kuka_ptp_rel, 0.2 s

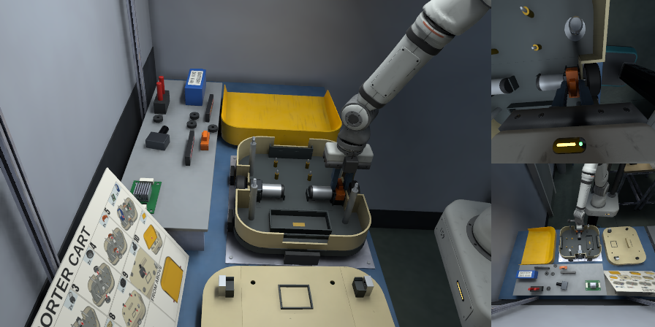R joints 26 25 132 0 23 -124, 407 -166 79, 0 0 -100, -99 -14 0, 21. Torso joints 577. Base. Camera 578 647 769, 8 -77 -63, -99 -14 6

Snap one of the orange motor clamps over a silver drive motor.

PTP_REL {A1 0.00, A2 -0.48, A3 0.05, A4 0.00, A5 0.39, A6 0.00}
GRIP(0.0)
